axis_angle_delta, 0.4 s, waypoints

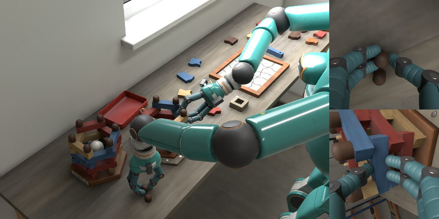R 485 178 100, 56 67 -49, -31 -38 -87, 15, tips 0 -22 146, 12 10 144, -12 10 144. L 478 434 16, 0 2 -100, -64 -77 -2, 9, tips 0 13 145, 12 -13 146, -12 -14 146. Base. Camera 81 1032 924, 37 -67 -65, -88 -48 0

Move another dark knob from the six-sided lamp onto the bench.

right position: 0.7 0.7 -1.5; rotation: -0.71 0.69 -0.12 1.4; gripper: 0.0; thumb: 0.0 1.1 -0.3; index: 0.0 0.0 0.1; middle: 0.0 0.0 0.1
left position: 0.2 0.2 -0.3; rotation: -0.52 0.85 -0.10 0.3; gripper: 1.8; thumb: 0.0 0.5 0.0; index: 0.0 -0.5 0.0; middle: 0.0 -0.6 0.0
base: 0.0 0.0 0.0
